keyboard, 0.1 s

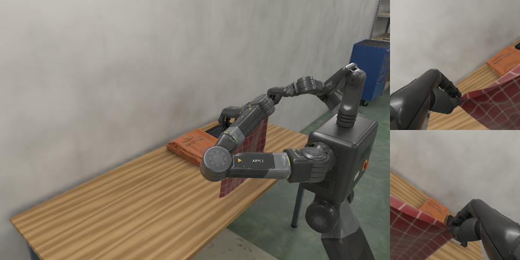R 377 551 1439, -26 93 24, -69 -36 63, 0, tips 14 41 124, 21 50 125, 4 48 126, -13 47 121, -28 49 109. L 146 552 1184, -26 94 24, 69 35 -63, 0, tips 15 -37 125, 21 -51 126, 5 -48 125, -13 -47 121, -28 -49 110. Base. Camera 992, 1 43 90, 100 -2 0

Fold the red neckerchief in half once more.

R> a1 w1 L> a1 w1 B -1 0 0.0
